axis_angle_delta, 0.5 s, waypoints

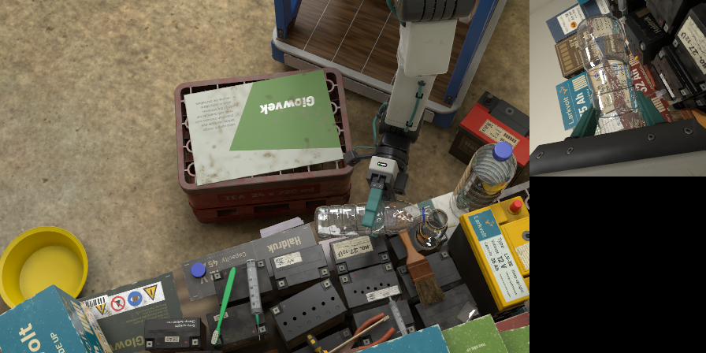R 853 219 223, 99 14 -7, -9 19 -98, 59. Camera 1272 290 1577, -29 -21 -93, -44 90 -6

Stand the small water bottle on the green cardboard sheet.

position: 0.0 -1.0 0.7; rotation: 0.91 0.42 0.00 16.5; gripper: 4.9
